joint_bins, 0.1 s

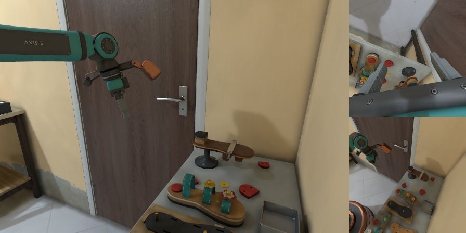R joints -13 -2 94 -8 75 31, 680 114 242, 25 -8 -97, 29 96 0, 89. Camera 414 -575 459, 55 78 -32, 82 -58 0

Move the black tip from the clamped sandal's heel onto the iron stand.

128 132 127 118 121 142 196
